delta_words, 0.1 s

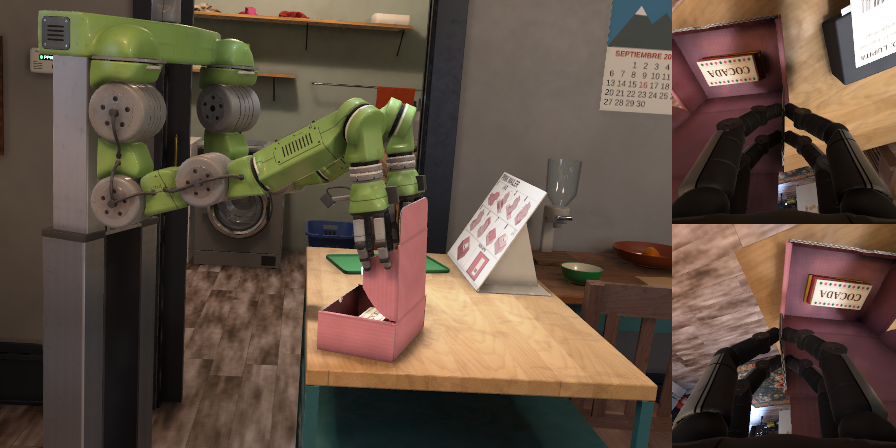R 97 328 1410, 20 98 -5, 23 1 97, 0, tips 18 -10 146, 18 5 146, -18 7 146, -18 -7 146. L 175 328 1615, 18 98 -9, 47 -1 88, 0, tips 18 6 147, 18 -8 146, -18 -8 147, -18 7 147. Base. Camera 1364, 1 18 98, 100 -6 0

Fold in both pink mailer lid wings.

R left 3 down 3 away 9 cw 11 tipright 3 open 1t500508496i500489494m500489495r500513494 L left 9 down 3 near 6 tipnear 2 ccw 11 tipright 3 open 1t500491496i500512495m500514493r500487494 B500500500
